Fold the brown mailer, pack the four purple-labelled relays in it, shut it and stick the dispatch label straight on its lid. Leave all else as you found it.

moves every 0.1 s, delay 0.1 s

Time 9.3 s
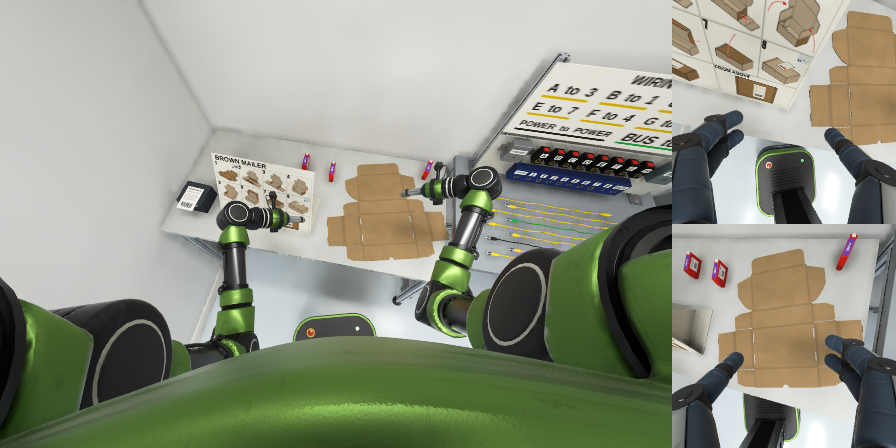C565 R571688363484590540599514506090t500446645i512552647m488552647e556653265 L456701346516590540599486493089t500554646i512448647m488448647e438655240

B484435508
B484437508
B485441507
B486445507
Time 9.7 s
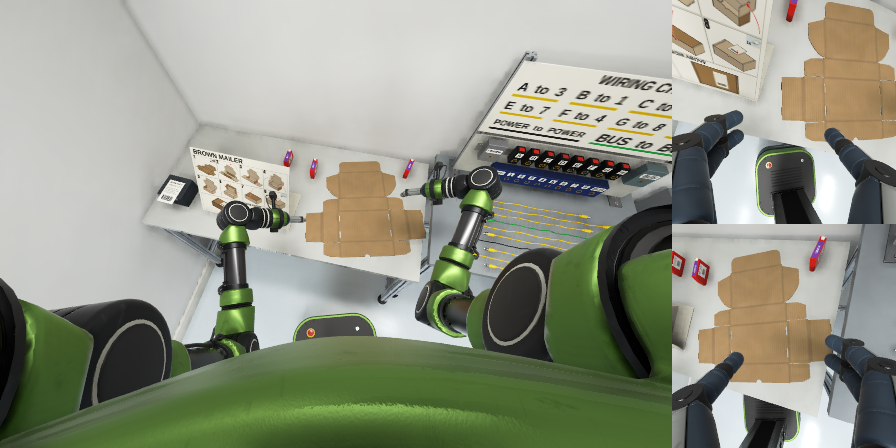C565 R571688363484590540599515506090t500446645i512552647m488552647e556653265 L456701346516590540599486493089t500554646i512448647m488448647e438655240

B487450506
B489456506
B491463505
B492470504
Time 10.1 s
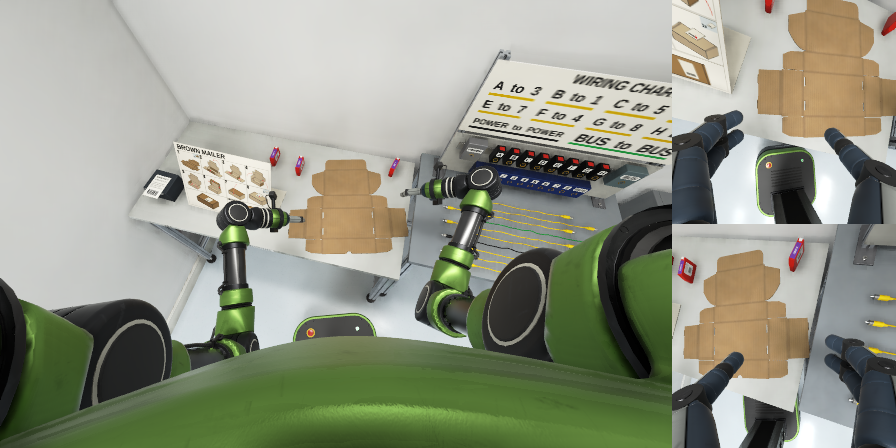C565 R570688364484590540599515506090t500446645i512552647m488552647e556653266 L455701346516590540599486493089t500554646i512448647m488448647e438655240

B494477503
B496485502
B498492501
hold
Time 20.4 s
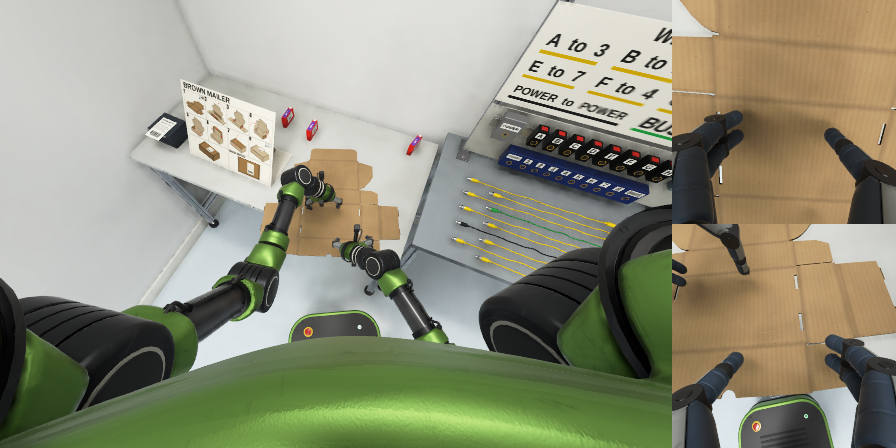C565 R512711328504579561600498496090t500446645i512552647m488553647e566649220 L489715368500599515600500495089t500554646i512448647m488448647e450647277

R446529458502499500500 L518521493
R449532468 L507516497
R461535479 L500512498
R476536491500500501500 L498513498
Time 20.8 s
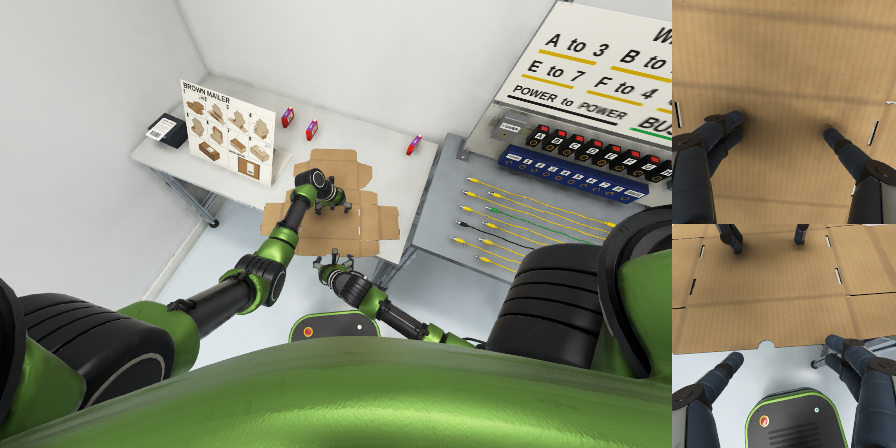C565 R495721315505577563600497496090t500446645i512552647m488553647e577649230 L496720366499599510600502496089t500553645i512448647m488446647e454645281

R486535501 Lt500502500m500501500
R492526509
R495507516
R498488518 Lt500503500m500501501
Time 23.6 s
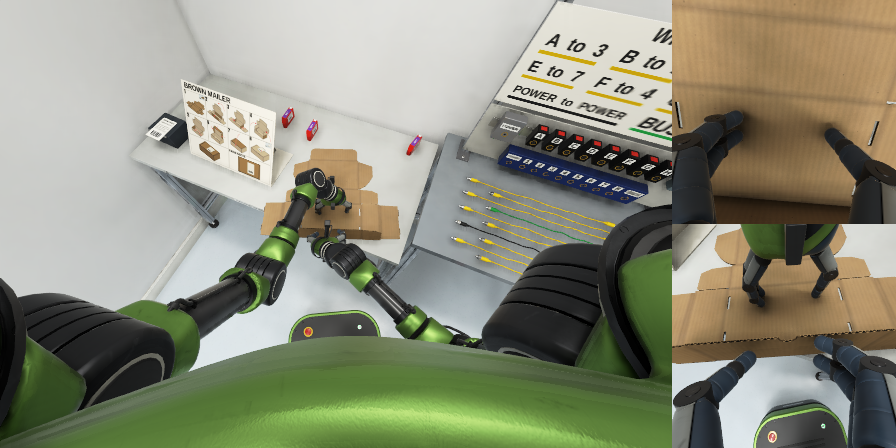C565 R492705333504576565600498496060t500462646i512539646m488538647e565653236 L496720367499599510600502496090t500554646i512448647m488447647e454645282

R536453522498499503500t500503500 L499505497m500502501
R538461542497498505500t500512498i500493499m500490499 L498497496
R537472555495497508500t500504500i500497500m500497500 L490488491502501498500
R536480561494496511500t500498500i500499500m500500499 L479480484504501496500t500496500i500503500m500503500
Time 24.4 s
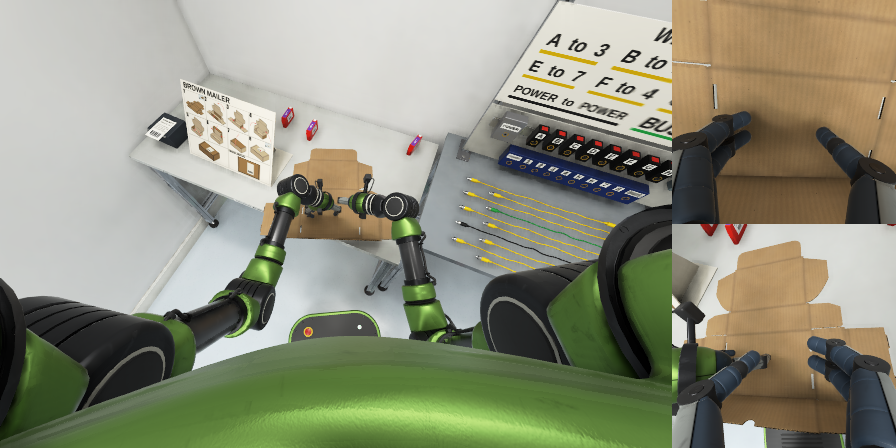C565 R516686360482582554598519503052t500465645i512533646m488534646e553655242 L486714359506598517600495494064t500540646i512460647m488459647e448651268

R555518549489493520500 L457493470508502490500
R557525542489493520500 L458494471508502491500
R554536530489493519500 L462501473508502492500
R548545519490494518500 L467509476507502493500
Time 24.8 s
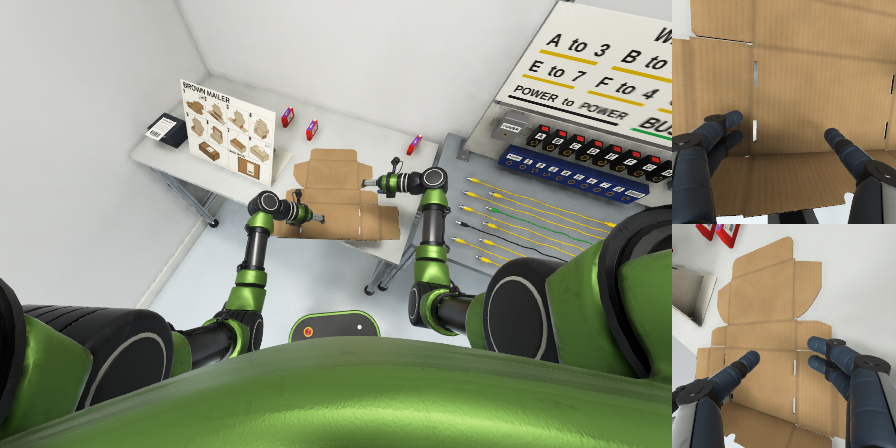C565 R537694377456580540589545507052t500465645i512534646m488534646e557652271 L470711348519595526598483490090t500554645i512447647m488447646e442655248

R529545511492496513500 L477515483
R509539508495498508500 L488515491
R496526505 L495512497
L498511499500500500500
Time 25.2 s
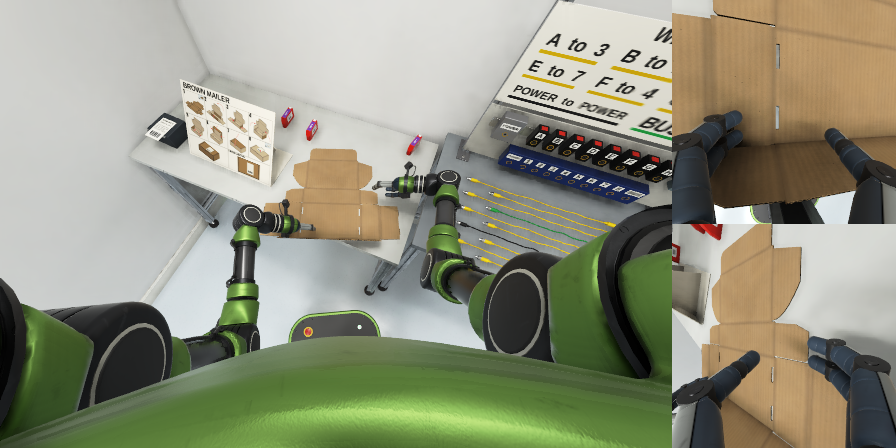C565 R543707380444576533582557507052t500465645i512534646m488534646e563647284 L464716344523593530597479488090t500554645i512447647m488447646e441655244

L499509498
L500508498
hold
L500503499m500499501
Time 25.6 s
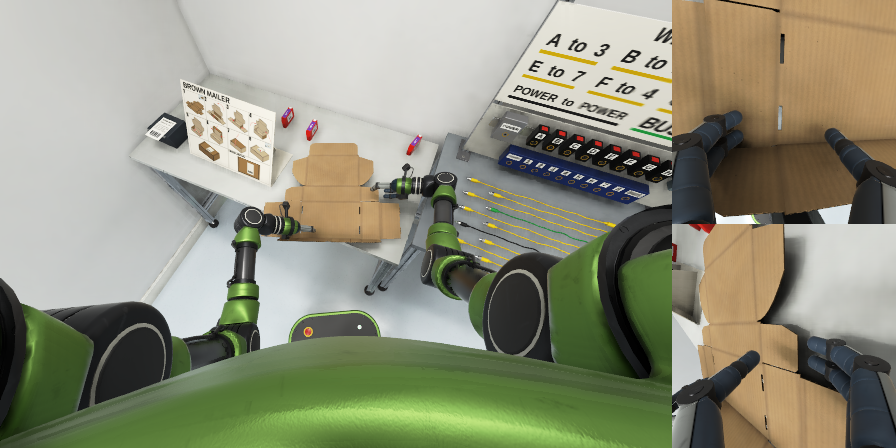C565 R542709381444577532582557507052t500465645i512534646m488534646e563647286 L464718344523593530597480488090t500554645i512447647m488447646e441655245

hold
hold
hold
hold
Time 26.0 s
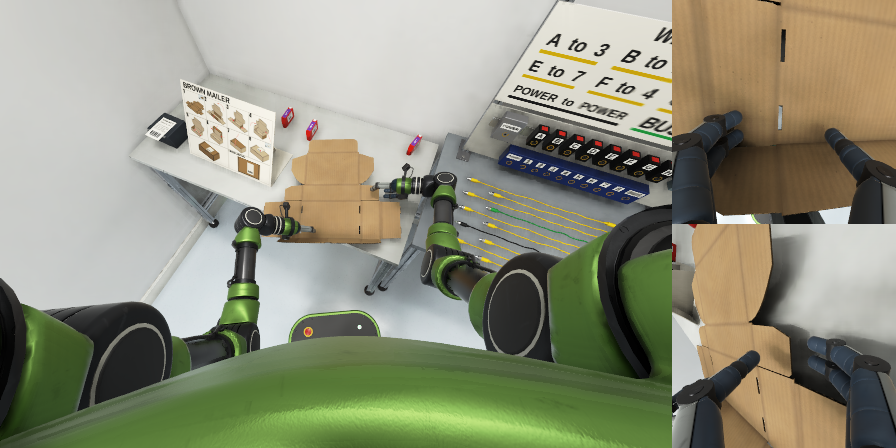C565 R542709381444577532582557507052t500465645i512534646m488534646e563647286 L464719344523593530597480488090t500554645i512447647m488448647e441655245

R498505500501501501500t500502500i500498500m500498500 L499502500501500498500
R496510501501503502500t500505500i500495500m500495500 L499504500502500496500
R492512503
R489510505t500505500i500495500m500495500 Lm500498500
R488507505t500499500i500495500m500495500
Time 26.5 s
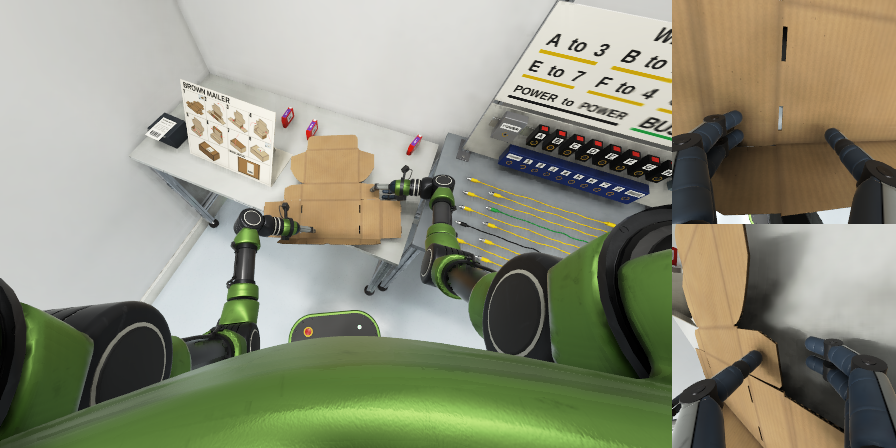C565 R541712381444575534581558505045t500468645i512530646m488530647e563646287 L464720344525592531597477488090t500554645i512447647m488447647e441655245

R490504504m500495500
R493502502i500496500m500495500 Lm500498500
Ri500496500m500495500
Ri500496500m500495500 L500500499
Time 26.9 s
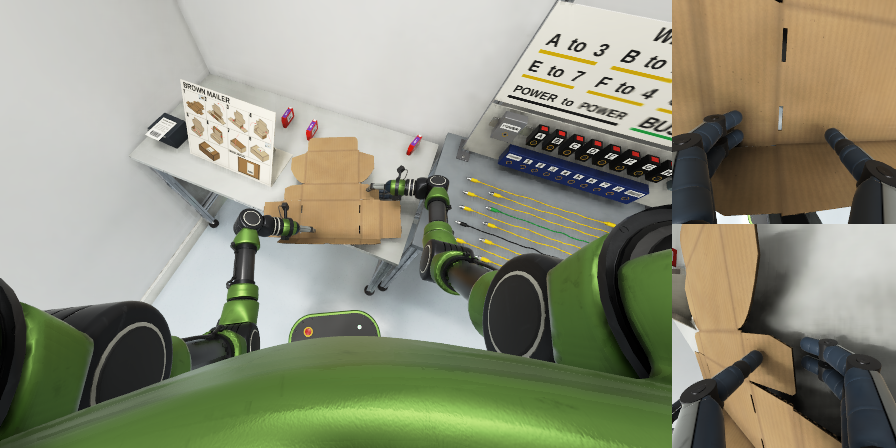C565 R538714383444575534581558505041t500468645i512526646m488525646e563645289 L464719344525592531597477488090t500554645i512447647m488448647e441655245

Ri500496500m500495500 L500498499m500498500
Ri500496500m500495500 L500494499
Ri500496500m500495500 L500487499
Ri500496500m500495500 L502468498502503500500
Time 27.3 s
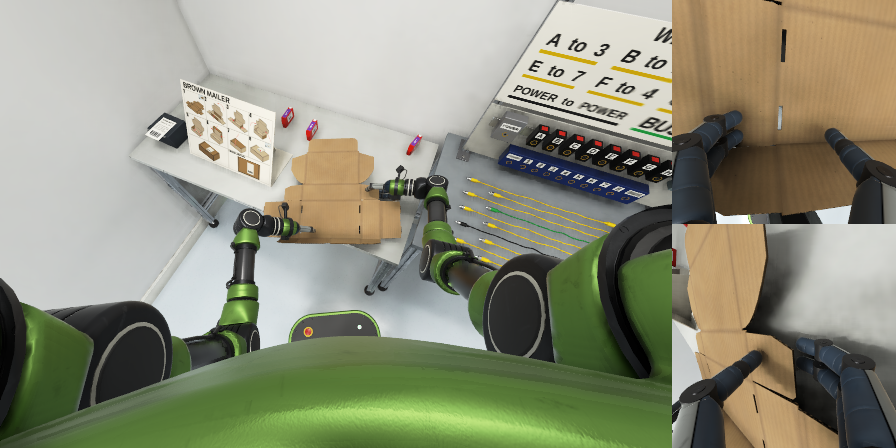C565 R538714383444575534581558505036t500467645i512521646m488519647e562645289 L464719344525592531597477488090t500554645i512447647m488447647e441655244

Ri500501500m500495500 L505452496504507501500
Ri500501500m500495500 L513451491511517503500m500501500
Rm500495500 L521463486517527504500
R499499498m500495500 L527476482521534506500
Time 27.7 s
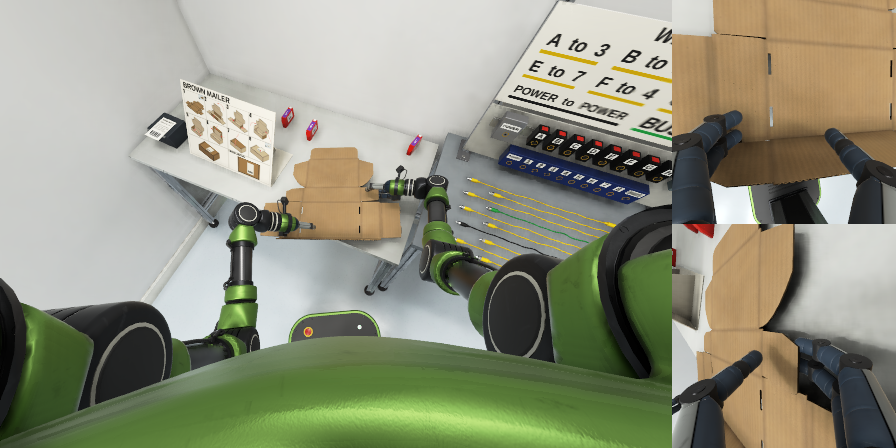C565 R538714383444575534581558505033t500467645i512520647m488514647e562645289 L465706343527590533596479480091t500554645i512447647m488446647e441655242

R498499498501499501500m500495500 L530482481522537506500
R497500498501498502500m500495500 L530484481523538507500
R496500498501497503500t500502500i500498500m500498499 L530485481522538506500
R496499498501496503500t500507499i500495499m500496498 L530485481522538506500
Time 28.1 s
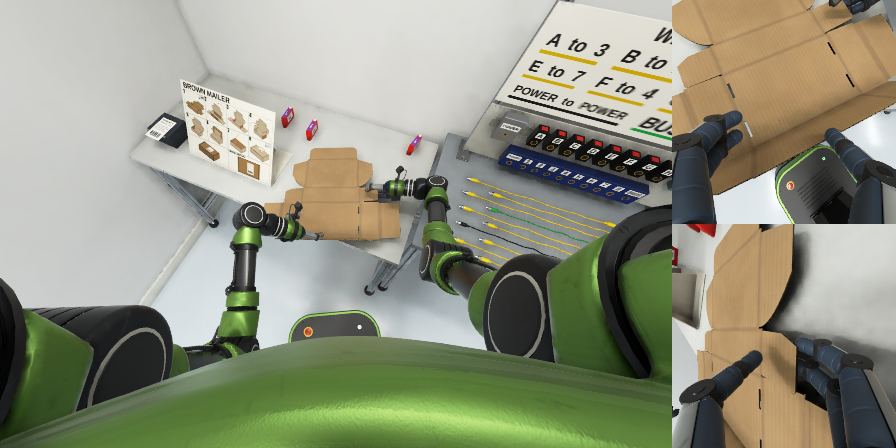C565 R537714383443575534581559506031t500467645i512521647m488509647e562645289 L475698337536583543580496440090t500554645i512447647m488447647e441655238

R496499497501496503500t500513497i500491497m500493496 L530489484520536506500
R496499497500496503500t500514496i500490496m500491495 L533508493511529504500
L534530505500520502500
R498499499t500508498i500492498m500492497 L528549518490511501500
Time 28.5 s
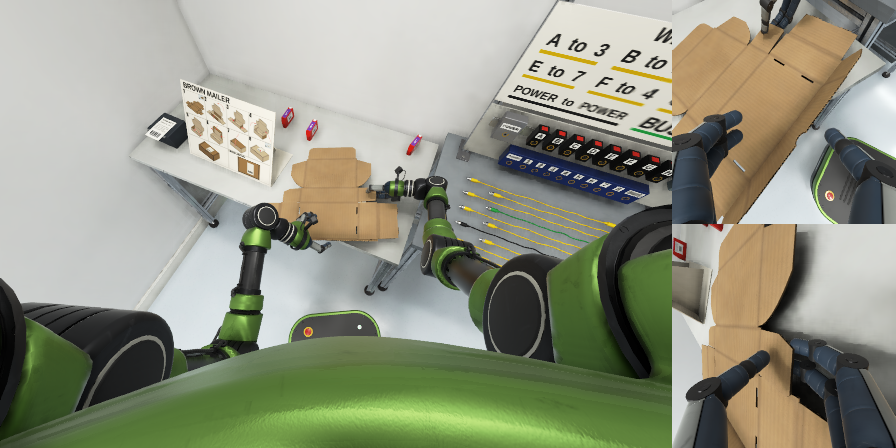C565 R536714382439572532578562510013t500478643i512513644m488504644e563644292 L486695332549576544548518414090t500554645i512447647m488447647e441655237

R499500500500499501500t500505499m500493499 L517556524486505501500
R499500499t500500501i500498501m500497501 L507546521489501501500
Rt500501501i500498501m500497500 L502531514
Rt500503500i500497500m500496499 L500519508
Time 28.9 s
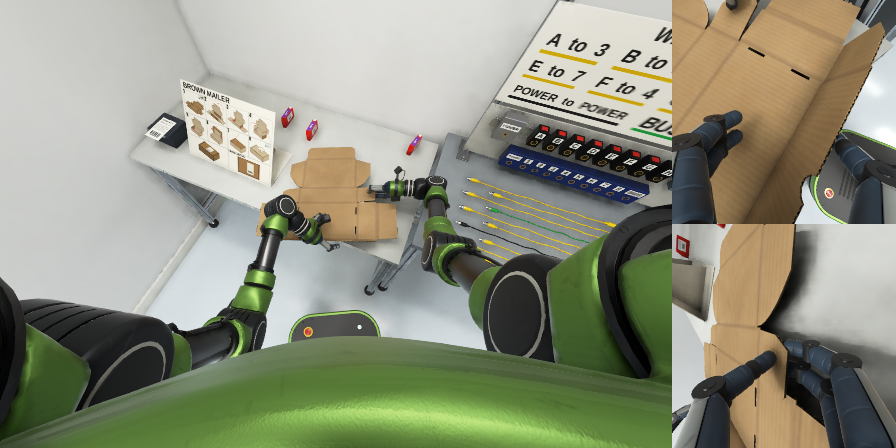C565 R535714382437571531577563511004t500483642i512508644m488499644e564643293 L494714339552581528539507408090t500554645i512447647m488447647e444654255

Rt500504499m500495498 L500514506
Rt500505499i500496499m500494498 L500513505
Rm500493497 L500513505
Rt500505499i500496499m500492497 L499513503
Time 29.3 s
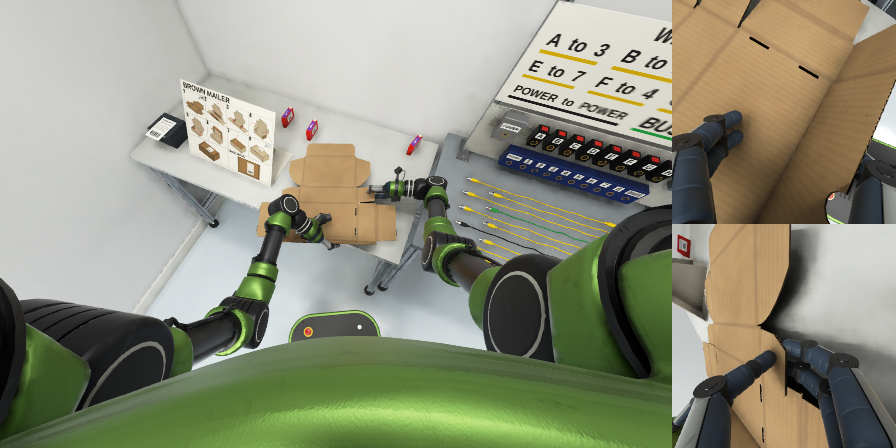C565 R535714382437571531577563511002t500484643i512506644m488499645e564643294 L494718342552581528539507408090t500554645i512447647m488448647e444653259

Rt500505498i500496499m500491496 L499512502
Rt500506498m500490496 Lm500496501
L499510499m500495501
Rt500507498i500497499m500490495 Lm500494501
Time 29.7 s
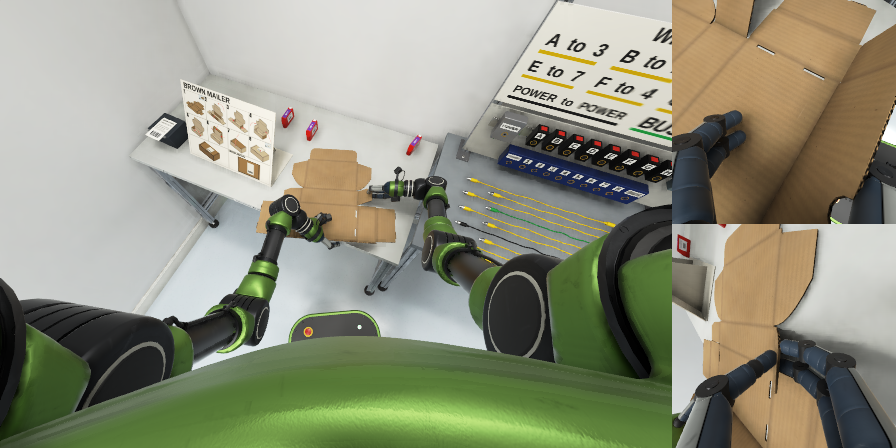C565 R535714382437571531577563512000t500485643i512504644m488499645e564643295 L494720344551581530539509408089t500555645i512447647m488451646e444653261

Rm500489494 Lt500499501m500493502
Rt500508497i500496499
Lm500492502
Rt500509497m500488494 Lm500491501
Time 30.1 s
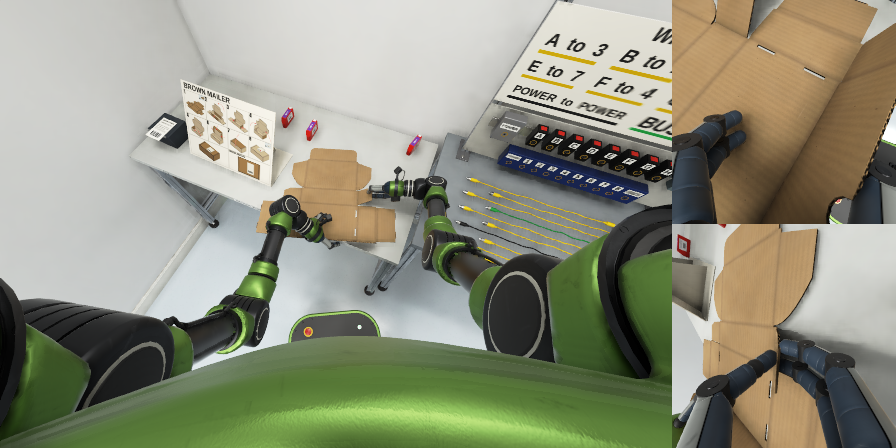C565 R535714383437571531577563512000t500485643i512504644m488498645e564643295 L494720344551581531539510409088t500554646i512447647m488451646e444653260

Lm500490501
R499499502m500488493 Lm500489501
Lm500488501
hold
Lm500489501
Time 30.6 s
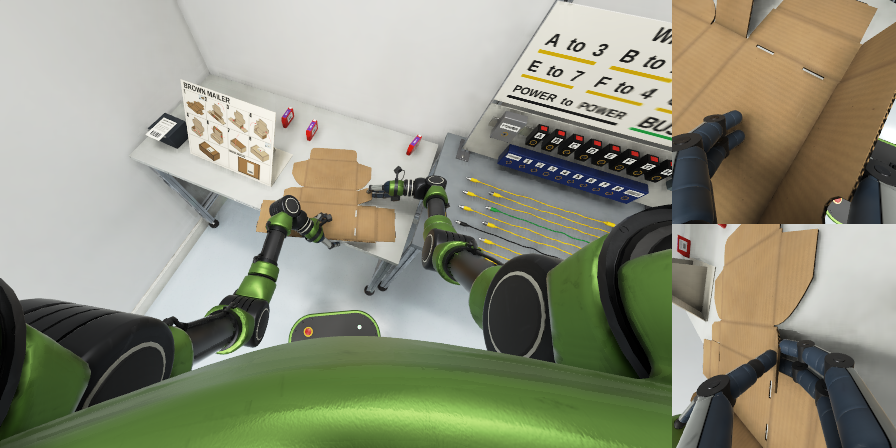C565 R535714383437571531577563512000t500485643i512504644m488498646e564642296 L494720344550581531539511409089t500554646i512447647m488449647e444653260

Lt500500499m500489500
Rt500510496i500496499m500487492 Lm500488500
hold
Rt500505498i500498499m500493496 Lt500501500
Rt500499500i500500499m500500501 Lm500488500
R499500500t500498500i500502500m500501500
R498502500t500499500m500501500 Lm500488499
R496503501 Lm500488499
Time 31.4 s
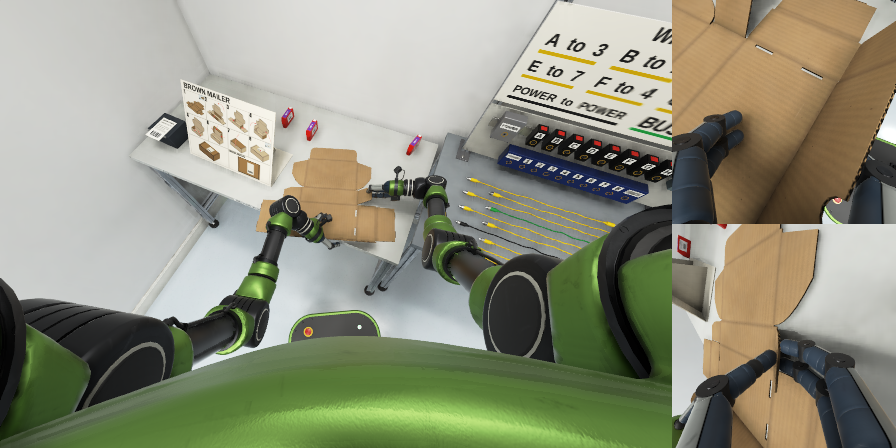C565 R535714383437571531577563512002t500484644i512505645m488500647e564642296 L494720344550581531539511409090t500554645i512447647m488447647e444653260

R495503501
R496502501m500499499 Lm500497501
Rt500502500 Lm500501501
Rt500503500 Lm500505502
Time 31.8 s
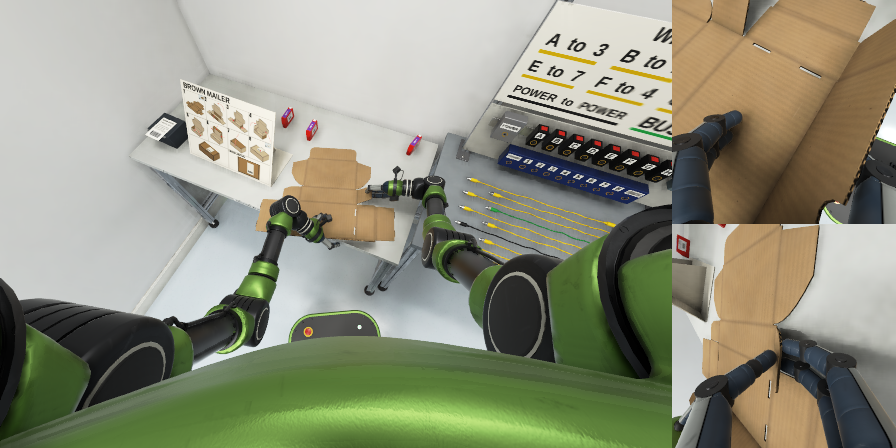C565 R534715383437571531577563511003t500483643i512506645m488500646e563642296 L494721344550581531539510409096t500555645i512447647m488436645e444653260

Lm500507502
R499500500 Lm500509502
Ri500499499 Lm500511502
Rt500502499m500498499 Lm500513502
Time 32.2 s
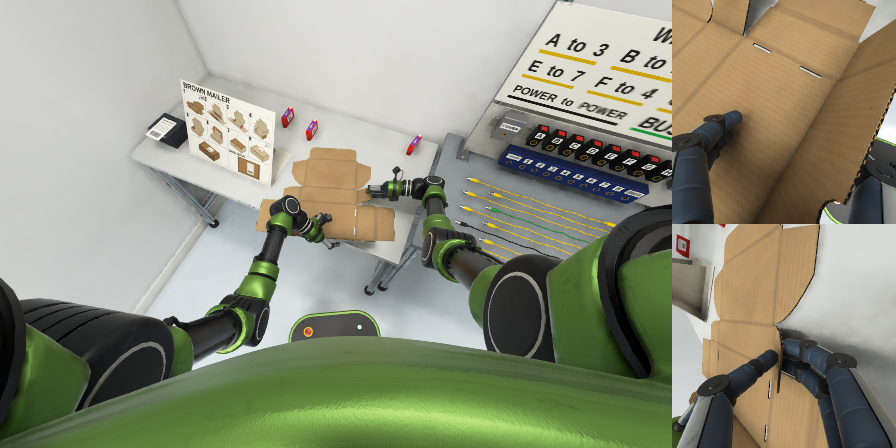C565 R534715383437571531577563511002t500485644i512506645m488501646e563642296 L494721344550581531539510409096t500555645i512447647m488437645e444653260

Lm500514503
Rt500501500i500500501 Lm500516503
Rt500510496i500493497m500490495 Lm500517503
Rt500519491i500485493m500483491 Lm500519503
Rt500522488i500482490m500481488 Lm500520502
Rt500521489i500483491m500481489 Lm500522502
Lm500523502
Lm500524502
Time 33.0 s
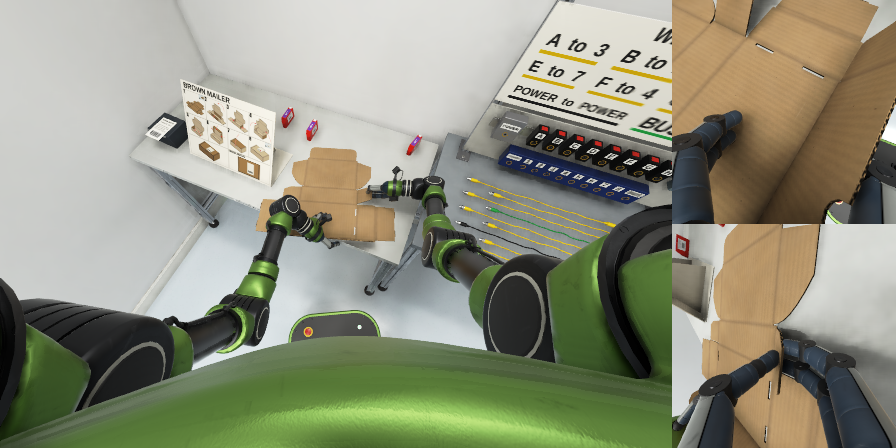C565 R534715383437571531577563511000t500488642i512505644m488499645e564642296 L494721344550581531540511409094t500555645i512447647m488440646e445653260

Lm500525502
Lm500526502
Lm500528501
Lm500529501
Lm500530501
Lm500531501
Lm500532500
Lm500532500
R500499499 Lt500499500m500532500
Lm500532500
hold
Lm500532499
hold
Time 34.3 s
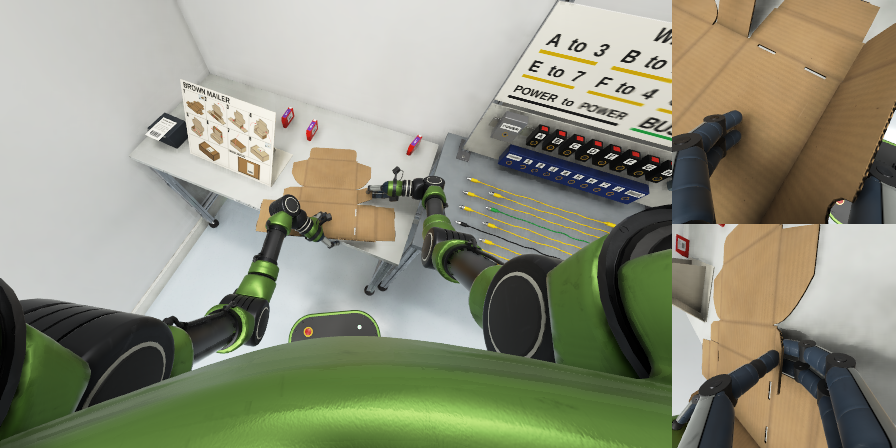C565 R534715383437571531577563511000t500488642i512505644m488499645e564642296 L494720345550580532540511409091t500554645i512447647m488446646e445653260

hold
R497494496497503500500 Lm500531499
R494488493495505500500
R493485488502504500500
R492486485513503498500t500520490m500480488
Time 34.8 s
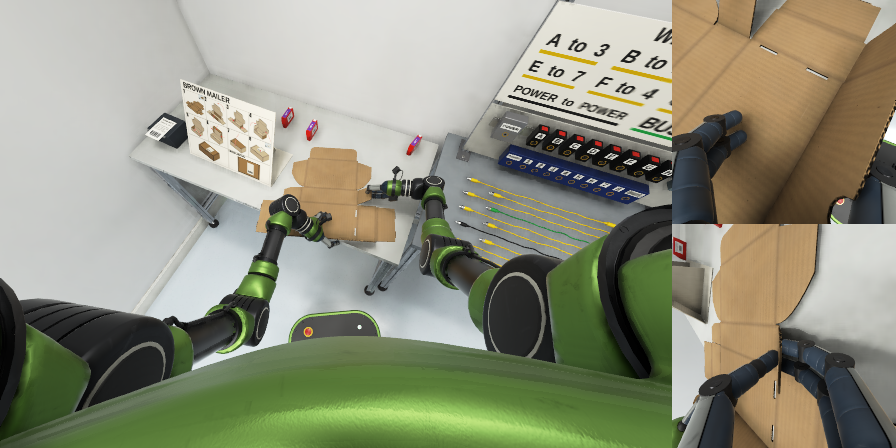C565 R533713382439573531578563506000t500488643i512504644m488500646e562644292 L494720344550580532540511409087t500554645i512447647m488452646e445653260

R490487484520503491500 Lm500523500
R486487483522506483500 Lt500500501m500521500
R482486482521510476500 Lm500519501
R479488480520513472500i500487493m500479488 Lm500517501
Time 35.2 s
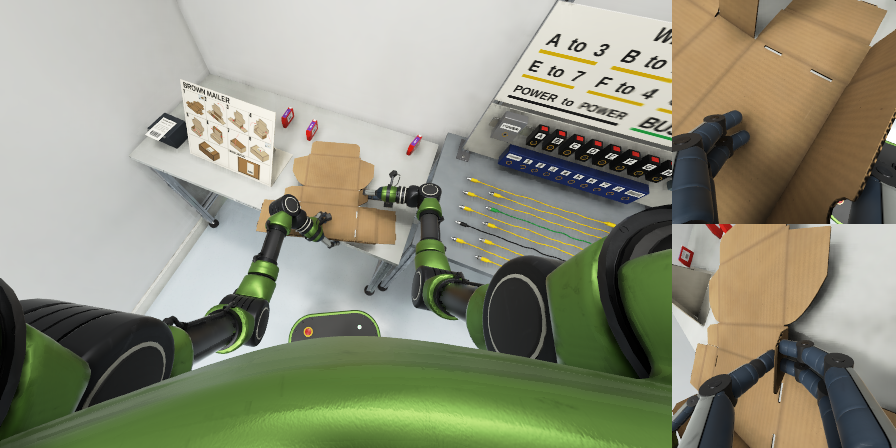C565 R530709377450572548585550514000t500487643i512503644m488500646e557651275 L493720344550580532539511409087t500554646i512447647m488455646e444653260

R479491479521516472500 Lm500515501
R479495478522516475500 Lt500499500m500514501
R482499478523515479500 Lm500512501
R484502478524514484500 Lm500511502
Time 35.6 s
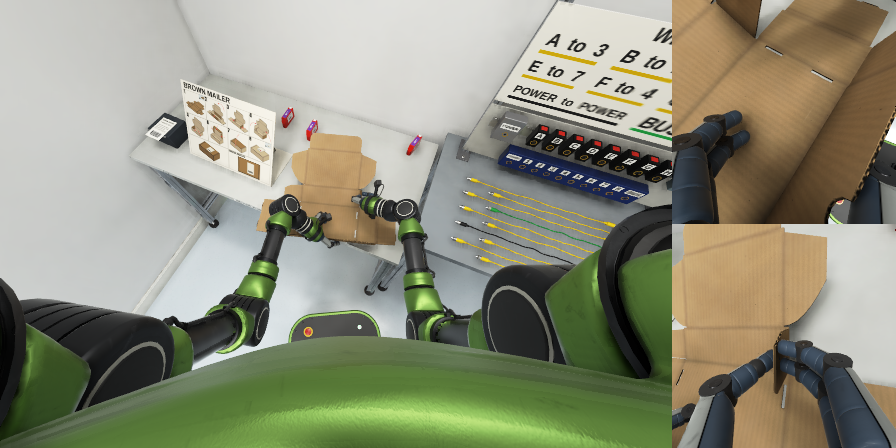C565 R524707372484568571598517506000t500486644i512501643m488501646e552655251 L494720345550580532539511409087t500555646i512447647m488455647e445653260

R486505479524512487500t500522488i500489494m500478487 Lm500509502
R489507481522511490500 Lm500508502
R493507486516507493500 Lt500499499m500506501
R496505491508504497500 Lm500505501
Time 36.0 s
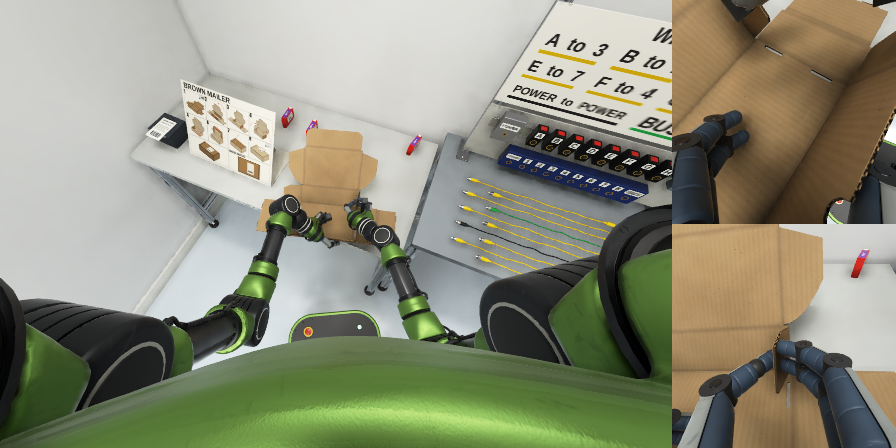C565 R520707367505548588600501494000t500486644i512501643m488501646e554654238 L494720345550580532540511409087t500554646i512447647m488454647e444653260

Ri500490495 Lm500504501
Lm500503502
Lm500502502
Lm500501502
